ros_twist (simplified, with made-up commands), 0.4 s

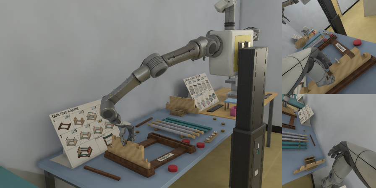R 550 -406 483, 0 0 -100, 65 76 0, 80, tips 11 3 134, 25 99 136, 6 99 135, -11 100 131. L 258 722 138, -1 1 -100, 7 100 0, 32, tips 15 -27 134, 25 -75 136, 6 -74 135, -12 -75 132. Base. Camera -828 1671 739, 70 -68 -22, -70 -71 -3

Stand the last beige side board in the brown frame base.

right_twist: {linear: {x: 0.070, y: 0.088, z: -0.195}, angular: {x: 0.01, y: 0.00, z: 0.61}}
right_gripper: {position: 0.047}
right_thumb: {thumb_x: 0.005, thumb_y: 0.034, thumb_z: 0.000}
right_index: {index_x: 0.000, index_y: -0.036, index_z: 0.000}
right_middle: {middle_x: 0.000, middle_y: -0.034, middle_z: 0.000}
right_ring: {ring_x: 0.000, ring_y: -0.036, ring_z: 0.000}
left_twist: {linear: {x: 0.030, y: -0.034, z: 0.144}, angular: {x: 0.00, y: 0.00, z: 0.02}}
left_gripper: {position: 0.032}
left_thumb: {thumb_x: 0.000, thumb_y: 0.000, thumb_z: 0.000}
left_index: {index_x: 0.000, index_y: 0.000, index_z: 0.000}
left_middle: {middle_x: 0.000, middle_y: 0.000, middle_z: 0.000}
left_ring: {ring_x: 0.000, ring_y: 0.000, ring_z: 0.000}
cmd_vel: {linear: {x: 0.000, y: 0.000}, angular: {z: 0.000}}
